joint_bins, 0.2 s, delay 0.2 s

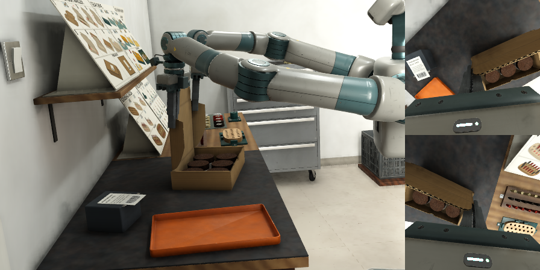R joints 111 16 -101 56 106 -91 22, 777 -130 226, 12 2 -99, 30 -96 2, 4. L joints 103 20 -80 58 89 -102 23, 777 168 226, 13 -2 -99, -27 -96 -2, 3. Torso joints 528. Base. Camera 333 1547 519, 24 -94 -23, -97 -23 -8

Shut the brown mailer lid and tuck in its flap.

128 127 129 127 128 127 136 14 128 128 129 128 127 128 136 13 128 128 128 128
